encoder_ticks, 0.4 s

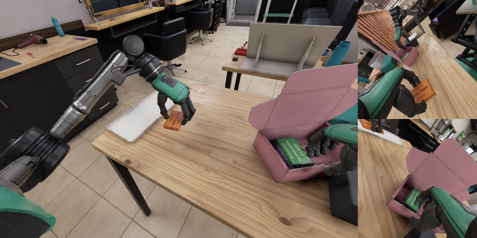R joints 36 56 -22 130 57 -80 19, 466 -183 90, 1 0 -100, 88 47 1, 31, tips 15 24 124, 21 70 125, 4 70 125, -13 71 121, -27 72 109. L joints 54 46 -25 101 93 -97 -50, 481 192 113, 1 -1 -100, 0 100 -1, 44, tips 15 -14 124, 24 -73 125, 7 -72 125, -11 -42 56, -22 -41 51. Torso joints 202. Base. Head 22 33. Camera 159 33 436, 67 31 -67, 37 -93 -7
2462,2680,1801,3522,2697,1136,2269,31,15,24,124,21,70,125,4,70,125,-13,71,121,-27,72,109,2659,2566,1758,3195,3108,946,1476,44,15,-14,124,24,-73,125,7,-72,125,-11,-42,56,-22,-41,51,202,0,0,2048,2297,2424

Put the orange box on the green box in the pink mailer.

2418,2686,1793,3516,2672,1181,2256,17,15,30,124,21,62,125,4,61,125,-13,63,121,-27,64,109,2659,2566,1758,3195,3108,946,1477,29,15,-27,123,24,-68,124,6,-66,123,-11,-43,56,-22,-41,51,202,0,0,2048,2297,2424
